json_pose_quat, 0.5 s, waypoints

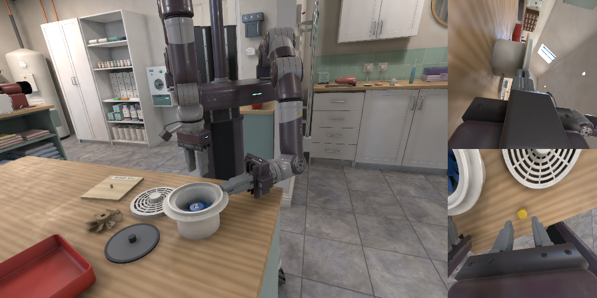R 323 -224 73, 1 0 -100, -83 -56 -1, 39. L 471 -184 72, 17 -98 -2, 1 -2 100, 4. Base. Camera 940 -335 374, -89 29 -36, 33 94 -7
{"right": {"position": [0.323, -0.224, 0.073], "rotation": [0.002, -0.882, 0.472, -0.003], "gripper": 0.039}, "left": {"position": [0.471, -0.184, 0.072], "rotation": [0.696, 0.713, 0.063, 0.060], "gripper": 0.004}, "base": [0.000, 0.000, 0.000]}

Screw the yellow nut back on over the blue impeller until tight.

{"right": {"position": [0.324, -0.224, 0.014], "rotation": [0.002, -0.881, 0.472, -0.003]}, "left": {"position": [0.471, -0.184, 0.071], "rotation": [0.693, 0.716, 0.067, 0.057], "gripper": 0.000}}
